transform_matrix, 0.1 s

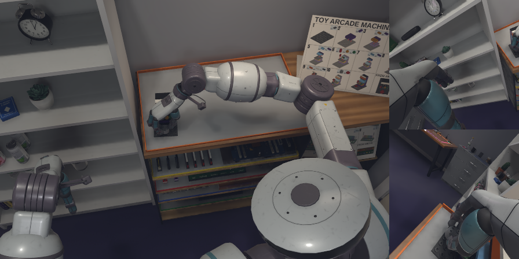R 749 83 56, 1 4 -100, 17 98 4, 21, tips 21 37 153, 34 78 154, 8 78 154. L 561 473 274, 0 0 -100, -100 0 0, 119, tips 21 14 152, 30 -130 154, 6 -130 154. Camera 28 340 1183, 49 -26 -83, -47 -88 0
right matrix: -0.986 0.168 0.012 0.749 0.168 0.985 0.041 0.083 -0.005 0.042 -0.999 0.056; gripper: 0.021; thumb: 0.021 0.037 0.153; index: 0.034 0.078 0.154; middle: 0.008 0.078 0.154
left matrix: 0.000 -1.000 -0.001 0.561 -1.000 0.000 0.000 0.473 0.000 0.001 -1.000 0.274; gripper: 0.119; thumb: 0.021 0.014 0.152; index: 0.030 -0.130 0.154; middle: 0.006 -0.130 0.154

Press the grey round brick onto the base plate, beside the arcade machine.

right matrix: -0.987 0.160 0.013 0.750 0.160 0.986 0.042 0.082 -0.006 0.043 -0.999 0.054; gripper: 0.006; thumb: 0.026 0.069 0.140; index: 0.031 0.060 0.148; middle: 0.008 0.065 0.148
